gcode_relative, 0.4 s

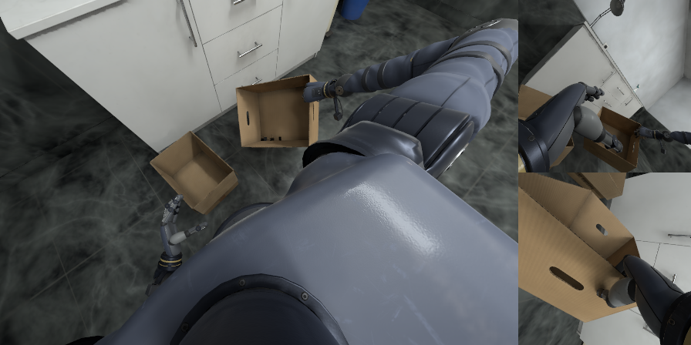R 410 -618 470, 36 -58 -73, 66 71 -24, 0, tips 15 36 124, 21 48 125, 5 49 123, -12 49 122, -27 51 109. L 291 74 551, 9 -99 7, -96 -11 -24, 96, tips 15 12 123, 21 -106 124, 4 -106 125, -13 -107 122, -28 -104 102. Camera 93 -36 1096, 28 -23 -93, -64 -77 0

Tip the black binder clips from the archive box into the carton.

T1 G91 G1 X38.5 Y21.6 Z29.6 A-9.4 B-2.6 C13.2 S0.0
T1 M100 (ring) -0.4 1.4 0.5
